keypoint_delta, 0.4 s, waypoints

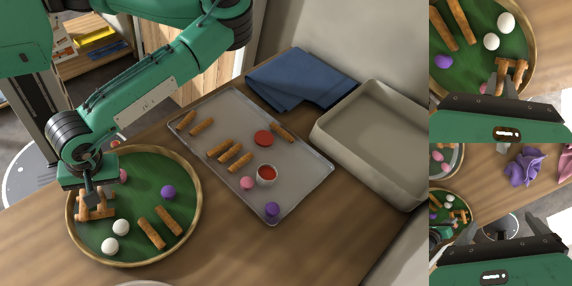R -444 423 163, 0 100 0, -92 0 -38, 110. L -215 631 325, 0 100 1, -98 0 -22, 18. Base. Camera 1475, 5 79 61, 100 -6 0

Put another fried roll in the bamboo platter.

R500500500500500500500500500 L500518501504500501496500499
